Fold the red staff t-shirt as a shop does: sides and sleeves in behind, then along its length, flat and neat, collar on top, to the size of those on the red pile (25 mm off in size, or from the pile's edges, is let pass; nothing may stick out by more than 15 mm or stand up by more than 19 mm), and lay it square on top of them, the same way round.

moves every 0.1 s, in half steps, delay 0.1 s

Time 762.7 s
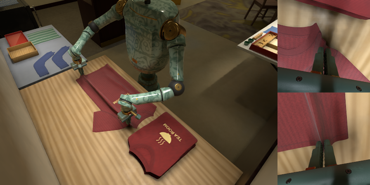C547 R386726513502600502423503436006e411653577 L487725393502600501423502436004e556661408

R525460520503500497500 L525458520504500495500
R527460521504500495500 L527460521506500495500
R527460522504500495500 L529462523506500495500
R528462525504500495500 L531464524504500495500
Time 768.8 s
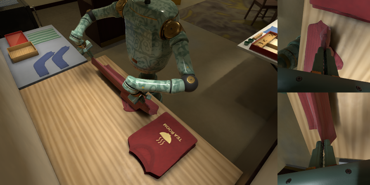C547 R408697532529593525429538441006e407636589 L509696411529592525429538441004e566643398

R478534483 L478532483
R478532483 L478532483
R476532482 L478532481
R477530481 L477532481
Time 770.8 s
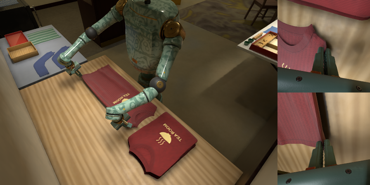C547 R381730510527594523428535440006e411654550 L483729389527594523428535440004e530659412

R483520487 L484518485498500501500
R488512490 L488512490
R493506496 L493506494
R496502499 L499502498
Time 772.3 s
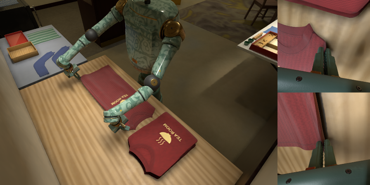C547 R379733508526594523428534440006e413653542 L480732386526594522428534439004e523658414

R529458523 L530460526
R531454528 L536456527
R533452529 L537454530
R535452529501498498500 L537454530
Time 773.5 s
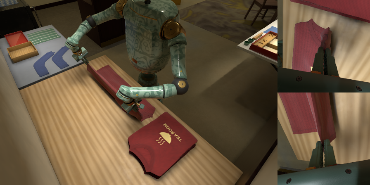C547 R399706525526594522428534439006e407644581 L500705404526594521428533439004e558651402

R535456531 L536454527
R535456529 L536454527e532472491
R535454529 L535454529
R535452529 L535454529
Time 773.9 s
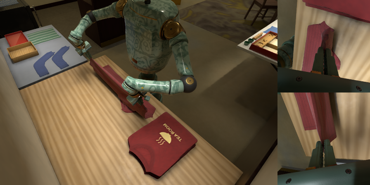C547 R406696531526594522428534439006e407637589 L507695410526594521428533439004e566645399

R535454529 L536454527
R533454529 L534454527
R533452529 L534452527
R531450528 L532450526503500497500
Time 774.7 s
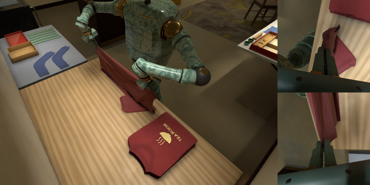C547 R420676543526594522428534439006e411624603 L521676422527594522428534440004e578630397

R529446523501500496500 L527446522
R525448522503500497500 L525448520503500497500
R522450519503500497500 L524450518504500495500
R517460513503500497500 L517460513e507464498
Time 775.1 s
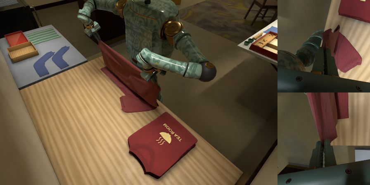C547 R426666548528593524429536440006e413618607 L527665426528593523429536440004e582623397

R512470510 L512470510e504456499
R508478507e503474505 L508476507e511456499
R507482506501500498500e503466505 L507482506e508466500
R505488506e503474505 L505488504502498499500e504476501
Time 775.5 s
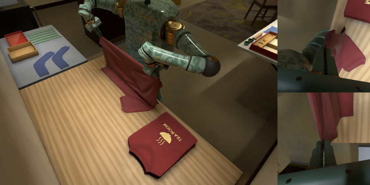C547 R429659550529592525430538440006e414614609 L530658429530592524429538441004e584615397

R503494503e501488502
hold
hold
hold
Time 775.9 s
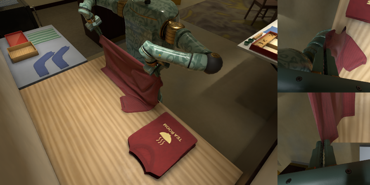C547 R429657551530592525430539440006e414611609 L531657429530592525430539441004e584612397

hold
hold
hold
hold
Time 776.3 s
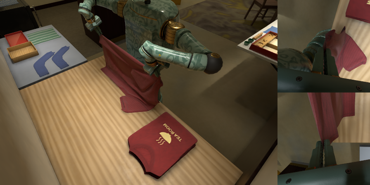C547 R429657551530592525430539440006e414611609 L531657429530592525430539440004e584612397

hold
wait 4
B499500500
B490500500
B478500500
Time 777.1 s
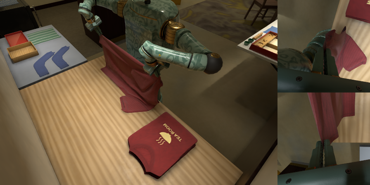C547 R429657551530592525430539440006e414611609 L531657429530592525430539441004e584612397

B472500500
B478500500
hold
hold
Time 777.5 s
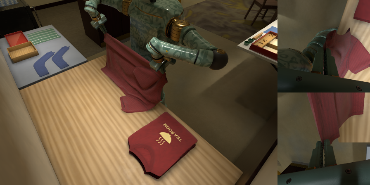C547 R438657558529593524430538440006e422611615 L540656437529592525430538440004e592612403

hold
hold
hold
hold
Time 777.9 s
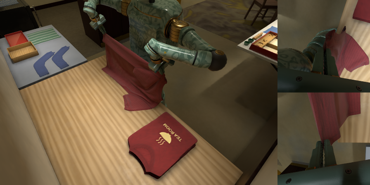C547 R437657557530592525430539440006e422611616 L538657435530592525430539441004e592612403

hold
hold
hold
hold
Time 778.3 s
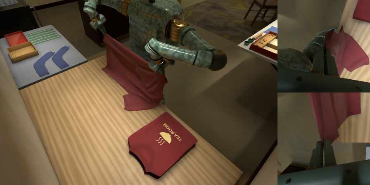C547 R436657557530592525430539440006e422611616 L538657435530592525430539441004e592612403

hold
hold
hold
hold
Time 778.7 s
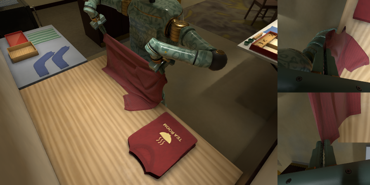C547 R437657557530592525430539440006e422611616 L538657435530592525430539441004e592612403

hold
hold
hold
hold
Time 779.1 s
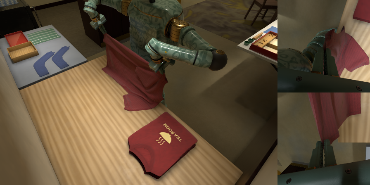C547 R437657557530592525430539440006e422611616 L538657435530592525430539441004e592612403

hold
hold
hold
hold
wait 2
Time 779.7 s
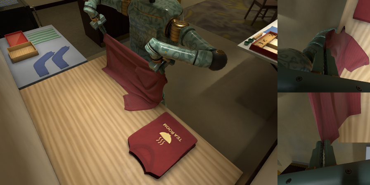C547 R437657557530592525430539440006e422611616 L538657435530592525430539441004e592612403

hold
hold
hold
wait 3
R503504503 L503504503
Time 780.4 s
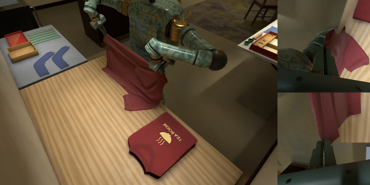C547 R437657557530592525430539440006e422611616 L538657435530592525430539441004e592612403

R505510504 L505508504
R508518507502500499500 L508516507502500499500
R512526510503500497500 L512524508503500497500
R510534509504500495500 L512532508504500495500
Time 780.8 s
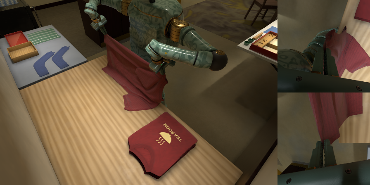C547 R438660558530592526430540441006e422611616 L539659437530592526430540441004e592612404

R508540507504500495500 L510536507504500495500
R505542504506500495500 L507538504504502495500
R502540501505500497500 L503538503503502497500
R497538497 L497538497
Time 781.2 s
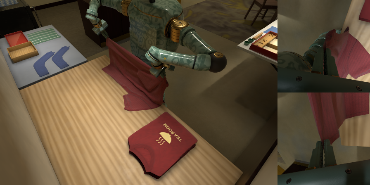C547 R440669559534590529432544442006e422614616 L541667438534590529431545443004e593615404

R492536493 L492538491
R485536487 L485538487
R478538483 L480538484
R473536479 L475536480
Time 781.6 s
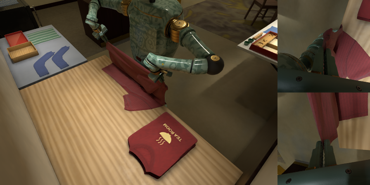C547 R437677557534589529432545442006e420616613 L539676436534589529431545443004e590618403

R471536477 L471536477
R470536474 L470536474
R466534473498500501500 L468536474498500501500
R466534473 L468534474
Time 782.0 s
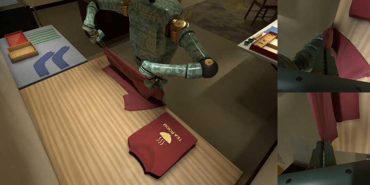C547 R431685552534589529432545442006e416619607 L533684431535589529431545443004e585622401

R468536476499500504500 L470536474497500503500
R469536476 L470536474
R471536477 L471538477
R471538477498500501500 L471538477
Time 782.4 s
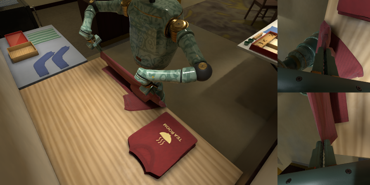C547 R425693546533590529431544442006e414623601 L526691425533590528431543442004e579626401

R473538479 L473538478499500502500
R473538479 L473538478
R473538478499500504500 L473540478498500501500
R471538477 L471538477497500503500
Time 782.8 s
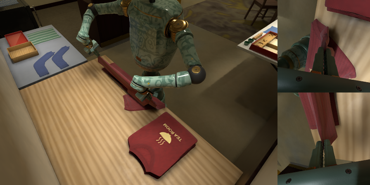C547 R419701542533590528431543442006e412627595 L520700420533590528431543442004e573631400

R471538477498500501500 L471538477
R469538476498500501500 L471538477
R471536477 L473538478498500501500
R469536476499500504500 L472536475
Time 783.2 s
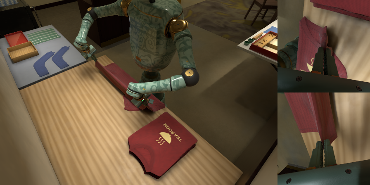C547 R412710536532591527431542441006e411632588 L514708415532591527430542442004e566636401

R469536476e496514463 L470536474497500503500
R468534474497500503500 L470534474
R468530474 L468532474
R468530474 L468532474
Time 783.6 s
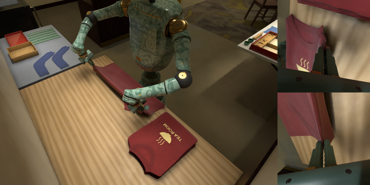C547 R406717531531592526430540441006e410636580 L507716409531591526430540441004e559640403

R468532474499500502500 L468534474498500501500
R468532474 L468534474
R466532473 L467532471
R466532475 L466532473
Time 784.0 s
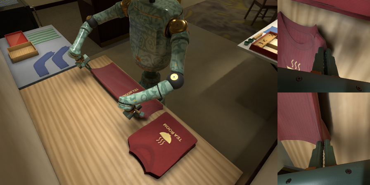C547 R399724525531592526430540441006e411640570 L500723404531592526430540441004e550645405

R468532476 L468532474
R473530478 L471530477498500501500
R477524481 L477524481
R483516487 L486516485
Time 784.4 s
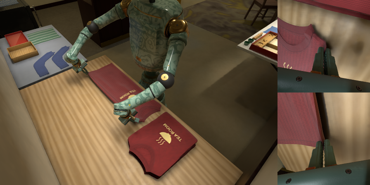C547 R393731520531592526430540441006e414646558 L494730398530592526430540441004e539649410

R490510493 L492510491
R497504497499500502500 L497504497
L498500499
R499498502499500502500
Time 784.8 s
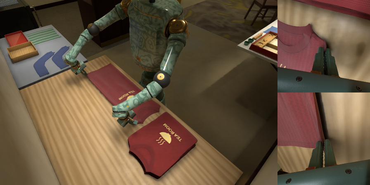C547 R391733518530592525430539441006e416648552 L492732397530592525430539441004e534650413

hold
hold
R500500500
hold
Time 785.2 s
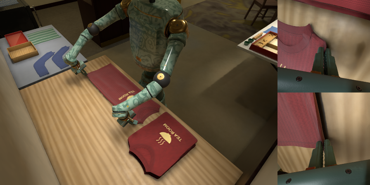C547 R391733518529592525429539441006e416647553 L492732397530592525430539441004e534650413

hold
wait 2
R499500498 L497500497
R495502496 L493502494499500502500
R490502493498500501500 L490502491
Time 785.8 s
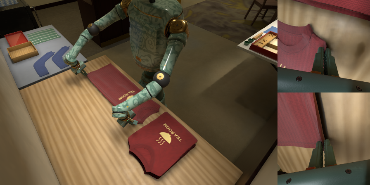C547 R390733518529592525429539441006e416648552 L492732396530592525430539441004e534650413

R488502490 L487504488497500503500
R488504490499500504500 L485504487
R489504488 L487504488497502503500
R490502491499500502500 L488502490
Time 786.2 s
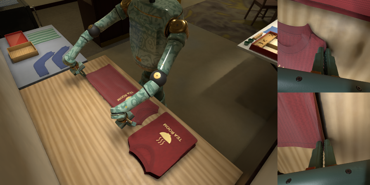C547 R388734516528593524429537440006e418648548 L489733394528593524429537440004e530651415

R493502494498500501500 L492500493498500501500
L495500496
R498500499
hold
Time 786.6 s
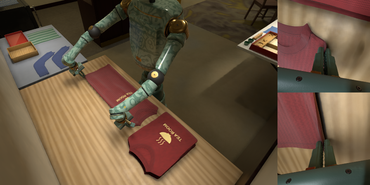C547 R387735515528593523429536440006e419649545 L487733393527593523428536440004e526651417

R500498500
hold
hold
hold
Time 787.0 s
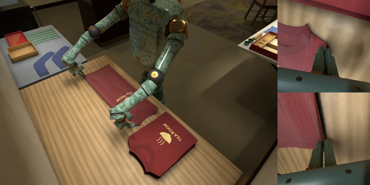C547 R387734514528593523429536440006e419649544 L487733393527593523428536440004e526651417

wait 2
R502500499 L499498502
R503500497 L497498503
R506500495 L496500505
R506498495 L496500505
hold
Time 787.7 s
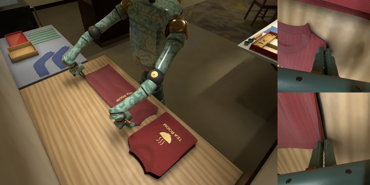C547 R387735514528593523429536440006e419649544 L487733393527593523428536440004e526651417

L499498502
hold
hold
hold
R500500500500500500519 L500500500500500500520
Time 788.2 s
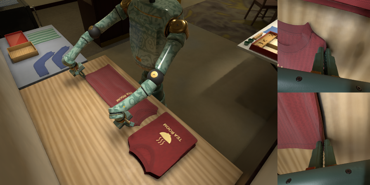C547 R388734513528593523429536440006e419649545 L486733394527593523428536440004e526651418

hold
hold
hold
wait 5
R500500500499500502500 L502500501499500502500
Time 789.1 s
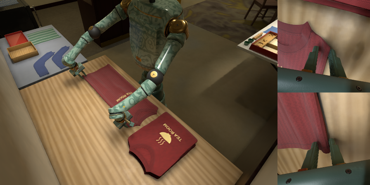C547 R388735513528593523429536440025e419649544 L486733394527593523428536440024e525651418

R500500500497500503500 L500500500499500504500
R501502498496500505500 L498502499496500505500
R497502497493500508500 L496504499493500508500
R495504496490500512500 L497506497490500512500
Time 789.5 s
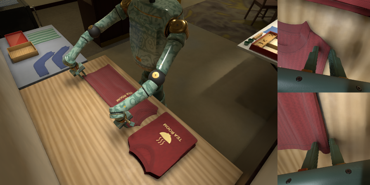C547 R387735513525594521428533439025e418648547 L486734393525595521427532439024e528651417

R493504494490500514500 L495504496490500514500
R492504491490500514500 L493504496490500514500
R490502491488500513500 L490504493490500514500
R488500490488500511500 L486502490492500512500
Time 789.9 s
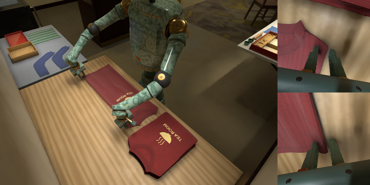C547 R386736512516598514425521437025e416648554 L485735392516598513425521437024e535651413

R487500488491500510500 L484500489492500512500
R483500487493500510500 L483500487493500510500
R482500484493500508500 L484500485493500508500
R483498487494500507500 L483498487494500507500e492492498
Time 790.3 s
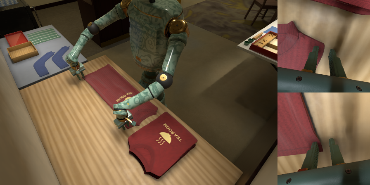C547 R383736509508599507424511436025e415647557 L481735389508599508424511436024e538651412

R488496490494498507500 L486496490494500507500
R493482494496500507500 L492482493494500507500
R497468497496500507500e487476523 L499470498496498505500
R500458500496500505500e485468531 L502460501496498505500
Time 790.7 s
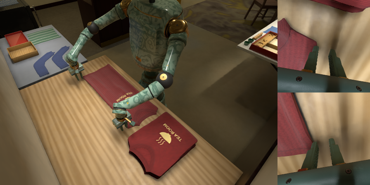C547 R380734507504600504424505436025e415647558 L479733387504600503423505436024e538649411

R505452504497500503500 L505454504497500503500
R512448510498500501500 L512450510497500503500
R516446515498500501500 L519448514499500504500
R520448516498500501500 L522452517
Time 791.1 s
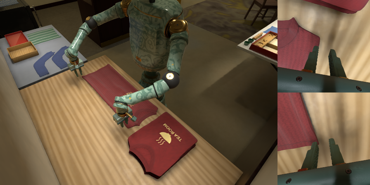C547 R382724508501600501424502436025e411640565 L480723389501600501424501435024e545645406

R518456516498500501500 L518458516499500502500
R513470512 L513472512
R508482507500500500500 L510484507
R506490502 L505492504
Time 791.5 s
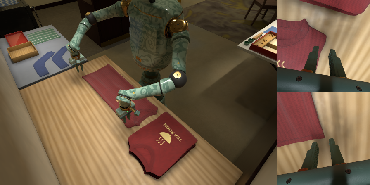C547 R385716511500600500424500436025e410635574 L484716392499600500424500436024e552641403

R502496501
hold
hold
R505498497500498500531 L501498504500498500531
R509498492500494500500 L503498511500494500500
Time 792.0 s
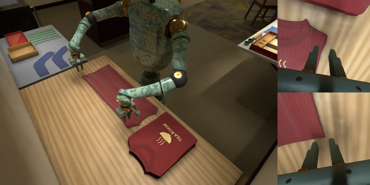C547 R385715511500600500424500436025e409635574 L484715392500600501424500436024e553640403

R516496482500488500500 L504496522500488500500
R525494472500482500500 L504494535500482500500
R534492462500474500500 L505492547500474500500
R542492456500468500500 L506492558500468500500
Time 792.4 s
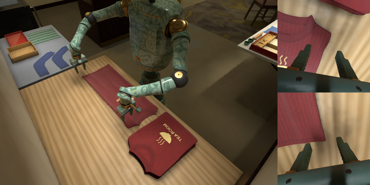C547 R388715507500600500429500430056e409635572 L484714396499600500429500429055e554640403

R548492452500464500500 L505492566500466500500
R551494448500462500500 L504494570501464498500
R553496449500462500500 L504494572501462498500
R553496449500462500500 L502496571500462500500
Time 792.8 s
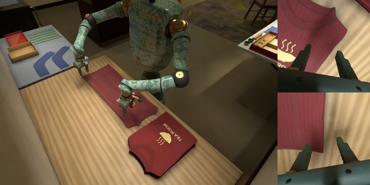C547 R398713498500600500449500414056e410636565 L485713409500600500449500414055e555639403

R552496451500462500500 L501498573500462500500
R552498453500464500500 L499498573500462500500
R552500453500464500500e507500454 L497498572501462498500
R552500453500462500500 L497498574501462498500
